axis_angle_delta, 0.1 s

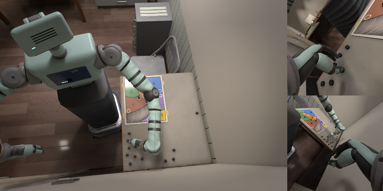R 402 -198 359, 0 1 -100, 27 96 1, 15, tips 13 25 105, 18 53 105, 3 54 105. L 477 234 52, -2 -2 -100, 49 87 -2, 27, tips 13 -19 105, 20 -59 105, 6 -59 105. Base. Camera 572 207 1137, -33 15 -93, 30 95 4

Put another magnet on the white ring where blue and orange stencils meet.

right position: 0.0 0.0 0.0; rotation: 0.16 -0.95 0.27 0.1; gripper: 1.5; thumb: 0.0 0.1 0.0; middle: 0.0 0.0 0.0
left position: 1.5 -0.6 -0.9; rotation: 0.08 -0.93 0.36 0.7; gripper: 2.3; thumb: 0.0 -0.2 0.0; index: 0.0 0.1 0.0; middle: 0.0 0.2 0.0
base: 0.0 0.0 0.0
